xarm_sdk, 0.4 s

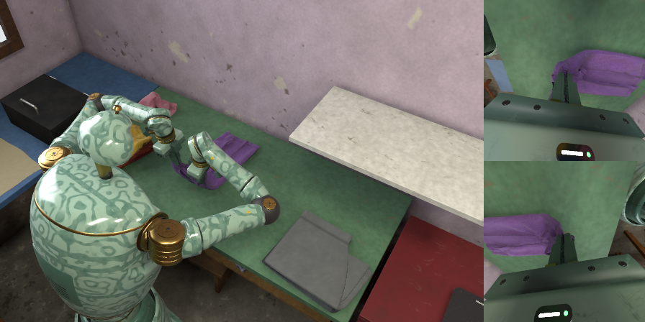R 445 -66 117, 9 17 -98, -99 -13 -12, 4. L 458 67 115, 11 -15 -98, 99 -1 11, 4. Base. Camera -298 -815 1296, 55 42 -72, 61 -80 0
right.set_servo_cartesian([444.5, -65.7, 116.8, -173.2, 8.8, -81.6])
right.set_gripper_position(29)
left.set_servo_cartesian([458.2, 67.2, 114.5, 173.5, 8.5, 88.4])
left.set_gripper_position(30)
base.move(0.0, 0.0, 0.0)

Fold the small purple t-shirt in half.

right.set_servo_cartesian([457.0, -65.1, 127.8, -171.8, 8.5, -81.4])
right.set_gripper_position(48)
left.set_servo_cartesian([468.7, 67.5, 125.6, 172.1, 8.7, 88.1])
left.set_gripper_position(47)
base.move(0.0, -0.1, 0.0)
